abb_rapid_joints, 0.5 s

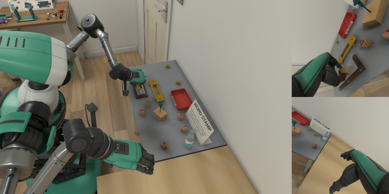R joints 140 85 -78 114 -89 93 -151, 491 -359 226, 0 0 -100, 100 0 0, 96, tips 15 -12 123, 21 106 124, 4 106 125, -13 107 122, -28 104 102. L joints 147 34 -118 118 72 -94 75, 543 169 69, -7 49 -87, -99 -14 -1, 7, tips 17 -31 124, 15 -61 126, 6 -45 63, -10 -43 56, -22 -42 51. Torso joints 83. Camera 520 -605 765, 6 69 -72, 99 -10 -1
T_ROB_R: MoveAbsJ [140.1,84.7,-78.4,114.2,-89.3,93.4,-150.5], vmax, fine, tool0;
T_ROB_R: g_MoveTo 96.0;
T_ROB_R: Set_thumb [15.0,-12.0,123.1];
T_ROB_R: Set_index [21.1,105.7,124.2];
T_ROB_R: Set_middle [3.9,106.3,125.3];
T_ROB_R: Set_ring [-12.5,106.7,121.6];
T_ROB_R: Set_little [-28.1,104.4,102.2];
T_ROB_L: MoveAbsJ [147.0,34.4,-117.5,117.5,72.3,-94.2,75.5], vmax, fine, tool0;
T_ROB_L: g_MoveTo 6.7;
T_ROB_L: Set_thumb [16.8,-31.1,123.9];
T_ROB_L: Set_index [15.4,-60.8,125.7];
T_ROB_L: Set_middle [6.1,-44.8,63.0];
T_ROB_L: Set_ring [-10.5,-42.6,55.7];
T_ROB_L: Set_little [-22.1,-42.1,51.0];
Set_torso [82.7];

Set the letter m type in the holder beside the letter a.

T_ROB_L: MoveAbsJ [146.6,34.3,-117.7,117.7,71.9,-94.1,75.8], vmax, fine, tool0;
T_ROB_L: g_MoveTo 0.0;
T_ROB_L: Set_thumb [17.8,-44.1,119.9];
T_ROB_L: Set_index [17.7,-46.4,120.4];
T_ROB_L: Set_middle [6.5,-44.4,63.2];
T_ROB_L: Set_ring [-10.7,-42.8,55.2];
T_ROB_L: Set_little [-21.7,-42.1,51.2];
